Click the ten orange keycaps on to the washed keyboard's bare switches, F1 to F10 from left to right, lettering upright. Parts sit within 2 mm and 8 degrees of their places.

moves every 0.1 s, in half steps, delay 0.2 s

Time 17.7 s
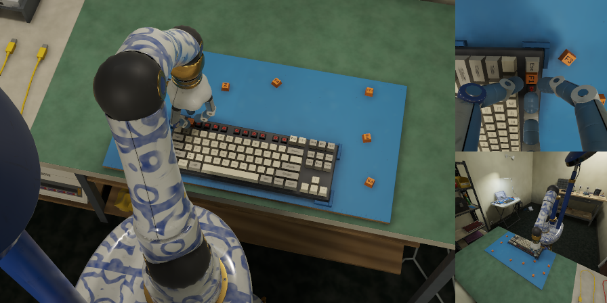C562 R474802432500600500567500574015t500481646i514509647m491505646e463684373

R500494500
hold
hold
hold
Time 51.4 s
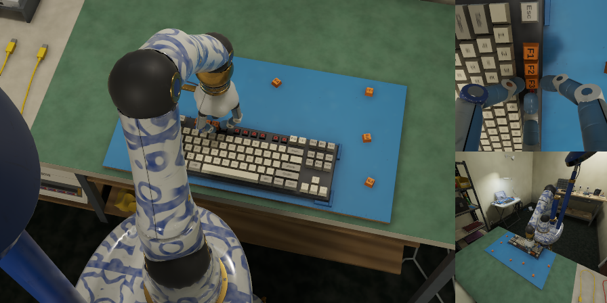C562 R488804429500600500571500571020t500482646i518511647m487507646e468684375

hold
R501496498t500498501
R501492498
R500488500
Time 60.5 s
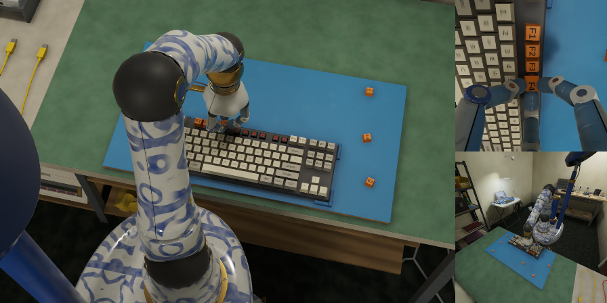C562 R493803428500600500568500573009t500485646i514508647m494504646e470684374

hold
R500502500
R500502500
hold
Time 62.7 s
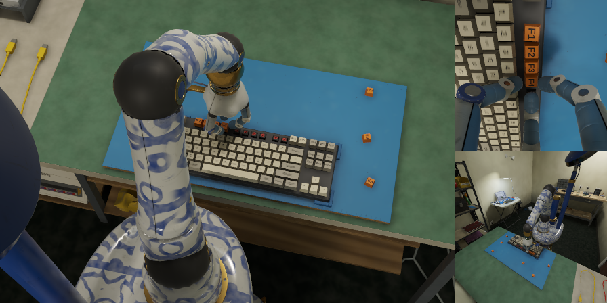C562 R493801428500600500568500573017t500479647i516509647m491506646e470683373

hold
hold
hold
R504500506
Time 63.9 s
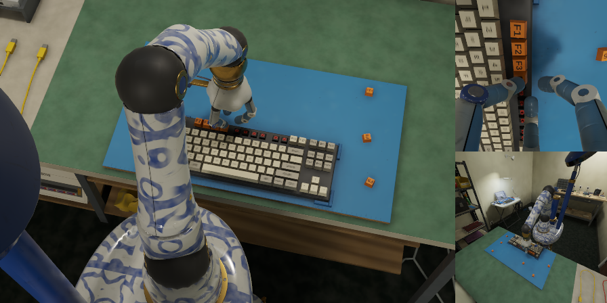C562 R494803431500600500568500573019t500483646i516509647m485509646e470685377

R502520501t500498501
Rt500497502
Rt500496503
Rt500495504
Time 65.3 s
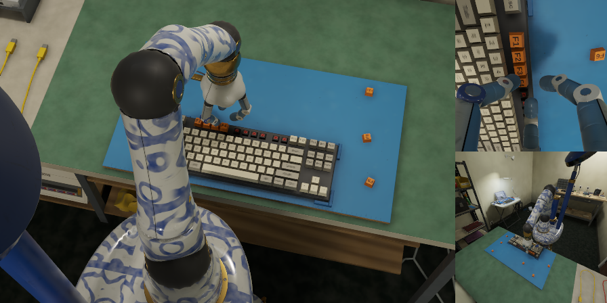C562 R488798433500600500579500561025t500478647i518510647m483510646e467684374

R388500527500582500500
R388502527500586500500
R386508526500586500500
R388516527500582500500
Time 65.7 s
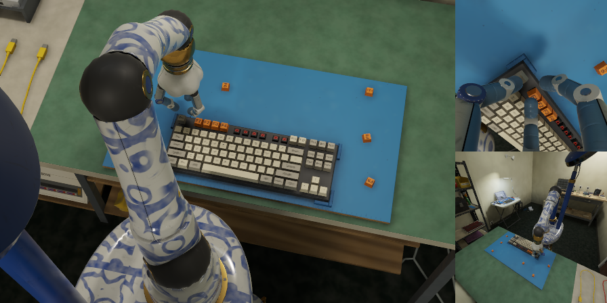C562 R464798439501600500600499505024t500480647i518510647m483510646e455686375

R400524524502572501500
R418528519501560503500
R450522512501540503500
R477514507502520501500
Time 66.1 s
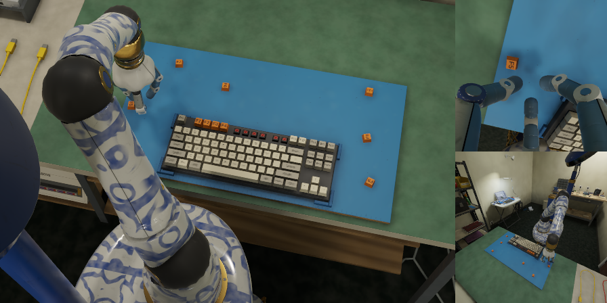C562 R442803444501600500588499452024t500480647i518510647m483510646e440693378

hold
R498500499
hold
hold
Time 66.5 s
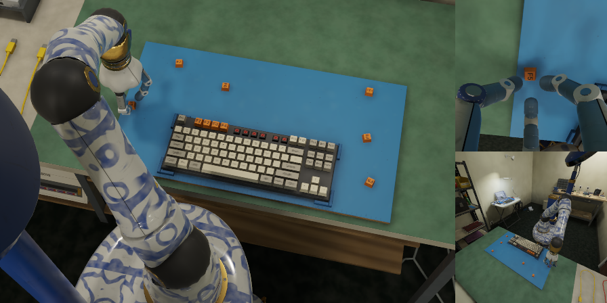C562 R439804445500600500583500444024t500480647i518510647m483510646e438694379

R500512500
R498524499
R499528497
R499524497
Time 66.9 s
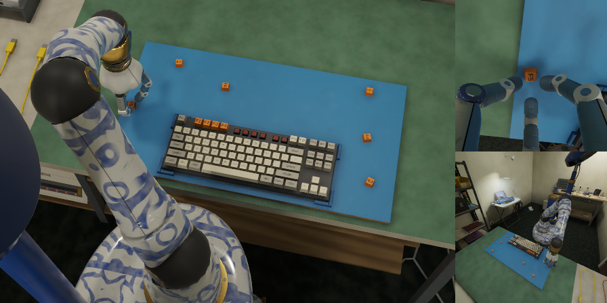C562 R438807445500600500583500444024t500480647i518510647m483510646e437695380

R500518500
R502512501
R500506500
hold
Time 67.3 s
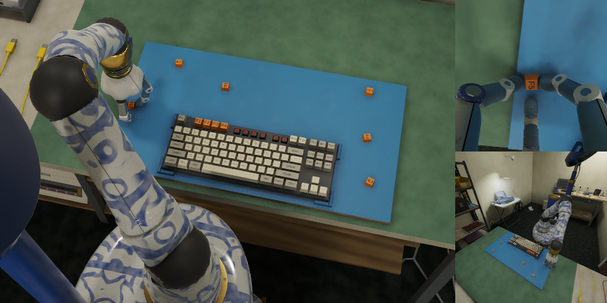C562 R438811445500600500583500444024t500480647i517510647m483510646e436697382

hold
Rt500505500i496498500m504498500
hold
Rt500505500i496497500m504498500
Rt500506500i495497500m504498500
Rt500505500i495497500m504498500
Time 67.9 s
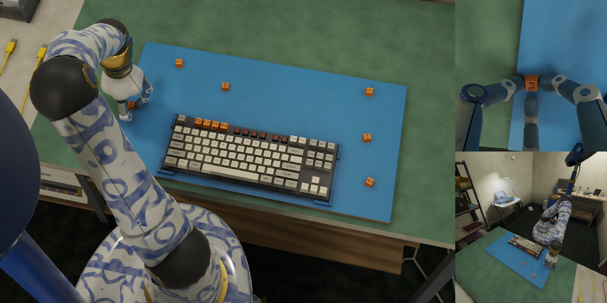C562 R438811445500600501583500444018t500484647i516510647m486508646e436697382

Rt500500499i499499499m504498500
Rt500499499i499499499m504497500
Rm504497500
Rm504497500
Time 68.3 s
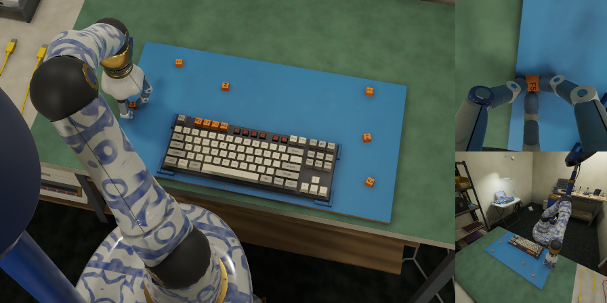C562 R438811445501600501583500444013t500486647i516510647m490506647e436697382

Ri499499500m505497500
Rt500502499i496498498m503498498
Rt500503499i494497498m504497497
R504502500500496500500t500504499
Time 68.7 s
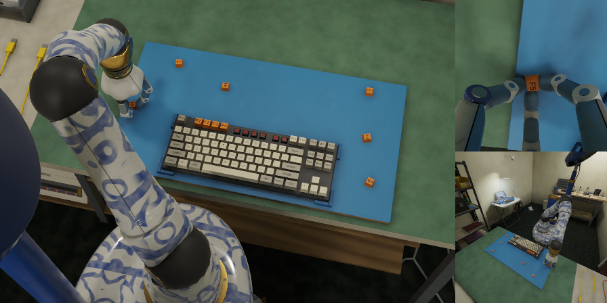C562 R438811445500600500583500445012t500485647i517509647m493505647e436697382

R512494497500492500500
R536480490499478502500i497497499m502499499
R565460479499458502500
R592450472500440500500
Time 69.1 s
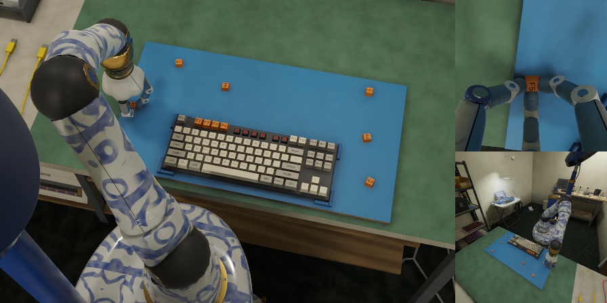C562 R440810444500600500586500449009t500486647i515509647m494503646e440694381

R610448467500428500500
R622458466498420499500
R623476463499420497500
R623490463501420498500i497496498
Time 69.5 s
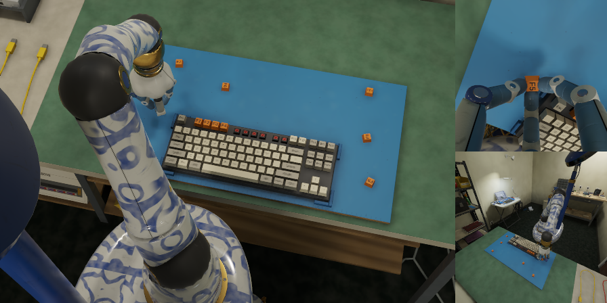C562 R462800438499600501600501495009t500486647i515509647m494504646e457685374

R623498464498420499500
R612506468498428499500
R589516475501442498500e526502510
R559518481499460497500
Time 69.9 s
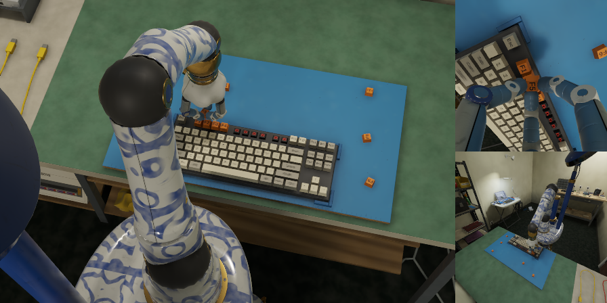C562 R491798429499600500581501558009t500486647i515508647m494504646e469682371

R531514490499480497500
R512508499
R503504499500498500500
hold
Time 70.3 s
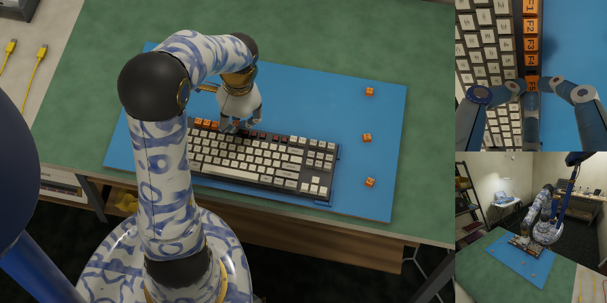C562 R500801426500600500569500572009t500486647i515508647m494504646e471683374

Rt500504498i497496498
hold
R498500499500502500500
R498504499500506500500
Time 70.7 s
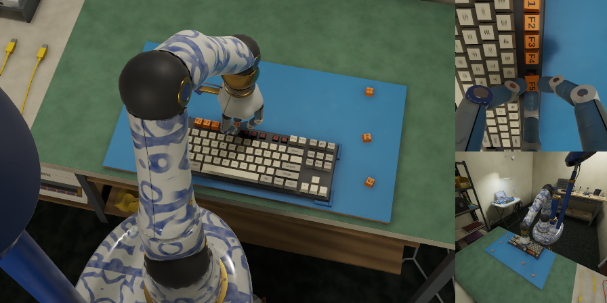C562 R500802426500600500568500573009t500486647i515508647m494504646e471683374

R500508500500506500500
R500510500
R500508500
hold
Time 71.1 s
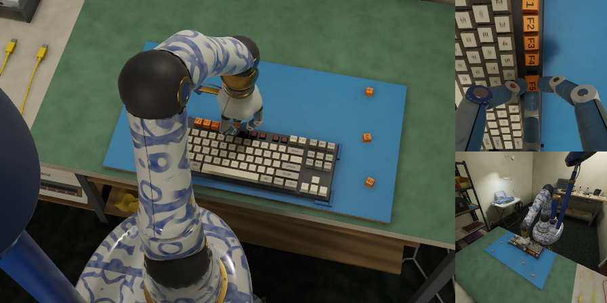C562 R500803426500600500571500571009t500486646i515508647m495504646e471684375

hold
hold
Rt500502499i498498499m501499500
Rt500501500i499500500m501500500
Rt500499500i501500500m499501500
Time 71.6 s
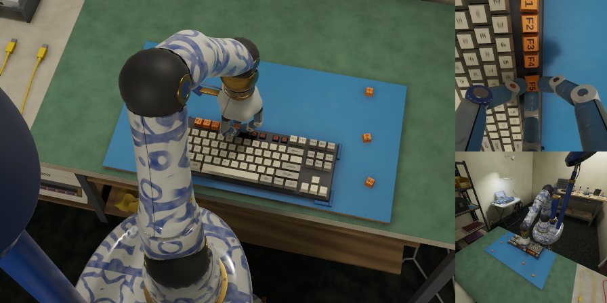C562 R500804426500600500571500571009t500486646i515508647m495504646e471684375

Rt500498500i502501500m498501500
Rt500497500i502501500m497501500
Rt500497500i503501500m497502500
Ri502501500m495503500
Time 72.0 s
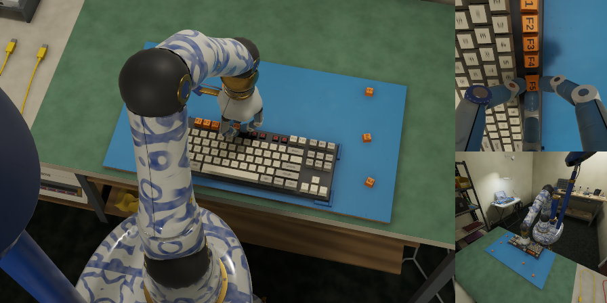C562 R500804426500600500571500571012t500484647i517509647m493505646e471684375

Ri500500499m493504500
Ri498499500
hold
Ri498499500
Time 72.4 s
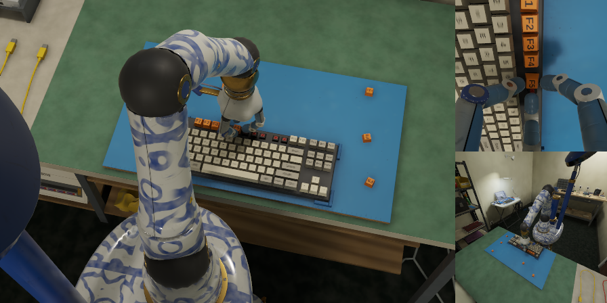C562 R500804426500600500571500571019t500483646i518510647m487508646e471684375

R500496500
R500492500
R500488500
R500486500
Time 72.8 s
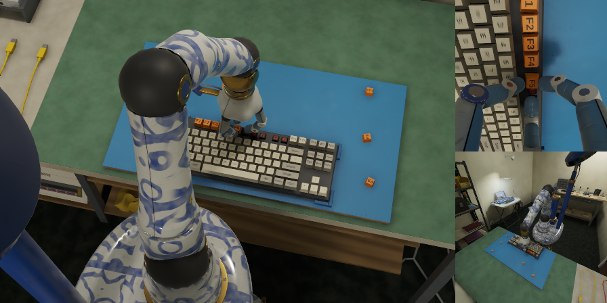C562 R500803426500600500571500571020t500482647i516509647m485509646e471684375

R500486500
R500490500m499500500
hold
hold
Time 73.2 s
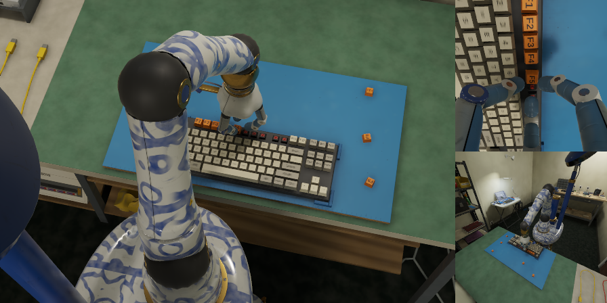C562 R500800426500600500571500571020t500482647i516509647m485509646e471683373

hold
R504500506
R506500511
R506504516
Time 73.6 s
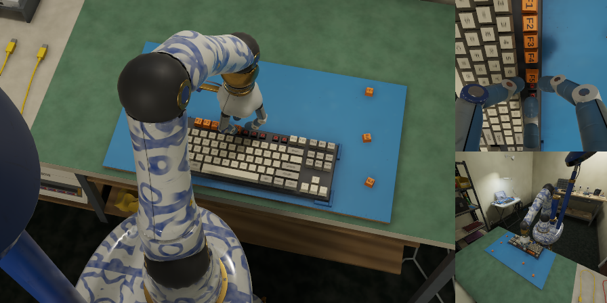C562 R500800427500600500571500571020t500482647i516509647m484509646e471683373

R506508516
R505514509
R503516504
R500514500
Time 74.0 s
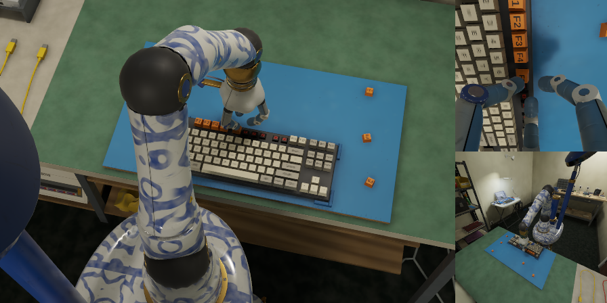C562 R501802430500600500571500571020t500482647i516509647m484509646e471685377

R500514500
R500518500
R499520502
R501520503
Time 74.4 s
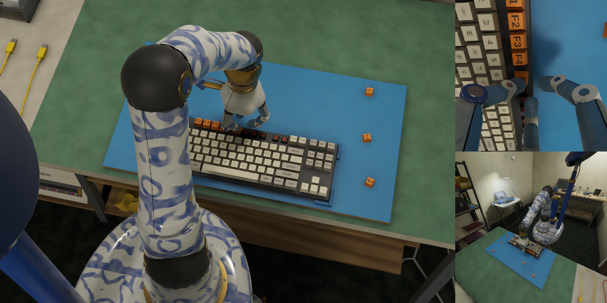C562 R501803429499600500571501571019t500484645i516509647m484509646e472685378

Rt500496503
hold
Rt500495504
R503516504t500492505i501501500m498501501
R503502504t500491505m498501500
R503488504502502496500t500490505
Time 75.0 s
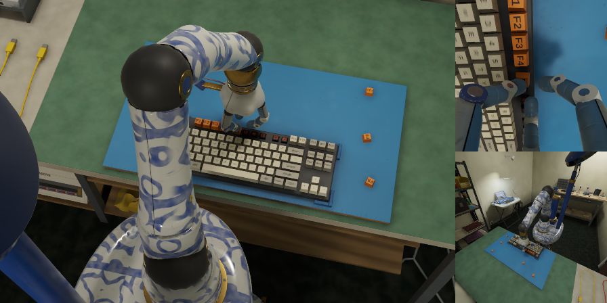C562 R501804429499600499571501571019t500484645i516509647m484509646e472685378

R498484504501508498500
R495482511501516498500t500498500
R492482527501538498500t500503498
R485482542500564500500t500504498
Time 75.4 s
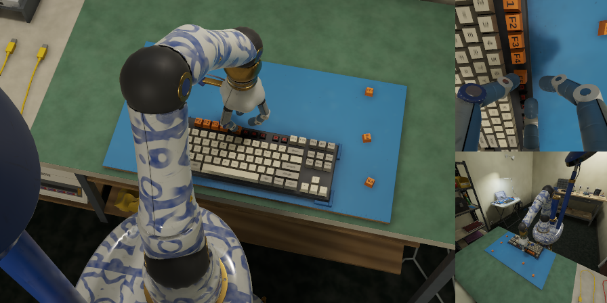C562 R501800432500600500578500563027t500476649i517510647m483510646e471685377

R480488552500582500500t500503498
R478498561500592500500t500502499
R478506562500598500500
R478512562500596500500e457540550
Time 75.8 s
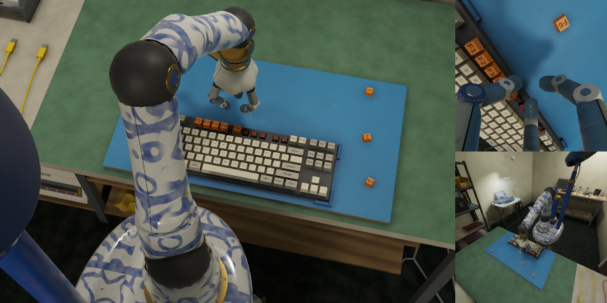C562 R496798444500600499600500504024t500480647i517510647m483510646e465689383

R480522557501588498500
R484528548503574499500
R491524529502548501500
R496514514502524501500
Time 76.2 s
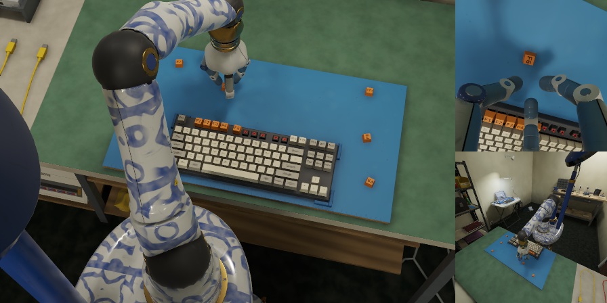C562 R492802455500600499586500449024t500480647i517510647m483510646e457698394

R497506505
R499502502500502500500
hold
R501500498
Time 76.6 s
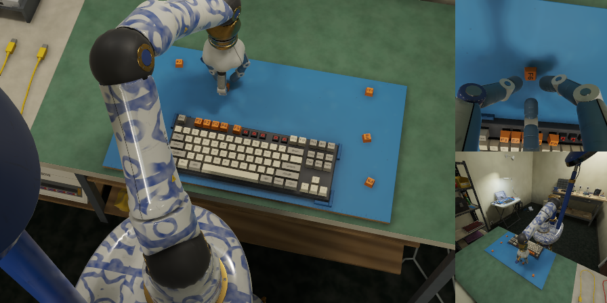C562 R492804457500600500580500440024t500480647i517510647m483510646e456700397

R499502497
R499512497
R499524497
R499526497
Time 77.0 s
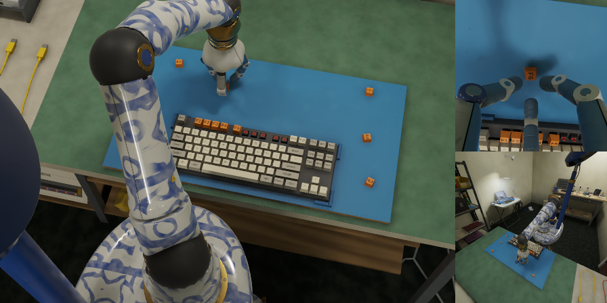C562 R492806456500600500580500440024t500480647i517510647m483510646e456700397

R499524497
R498518499
R500512500
R500506500
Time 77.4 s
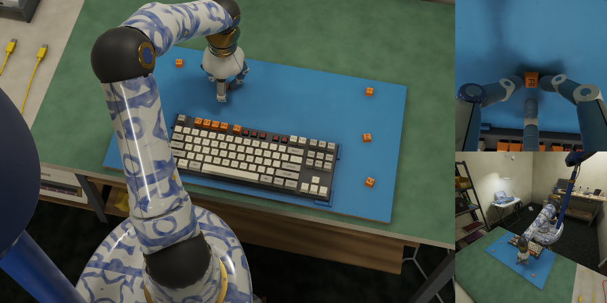C562 R491811456500600500580500440024t500480647i517510647m483510646e456702399

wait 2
Rt500505500i496498500m504498500
hold
Rt500505500i496497500m504498500
Rt500506500i495497500m504498500
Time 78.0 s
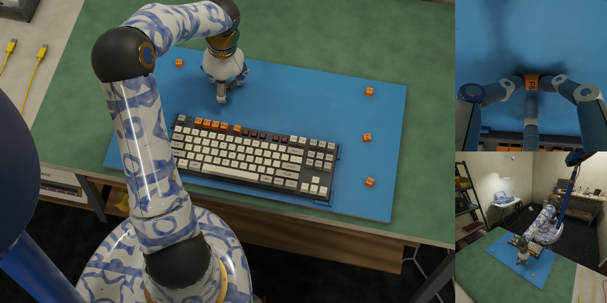C562 R491811456500600500580500440020t500483647i516510647m485509646e456702399

Rt500505500i495497500m504498500
Rt500500499i499499499m504498500
Rt500499499m504497500
Rm504497500
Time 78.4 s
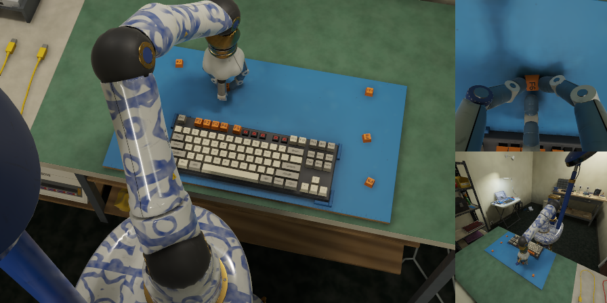C562 R491811456500600500580500440014t500486648i515509648m488507647e456702399

Rm504497500
Ri500499500m504497500
Ri499500500m505497500
Rt500503499i496498498m503498498
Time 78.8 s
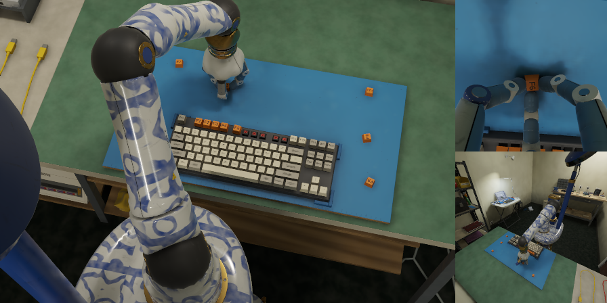C562 R491811456500600500580500440012t500485647i516509647m493505647e456702399

Rt500504498i495497497m503497497
R501506503i495497498m504497497
R504500497500496500500t500503499m502498498
R504492491500490500500i497496499
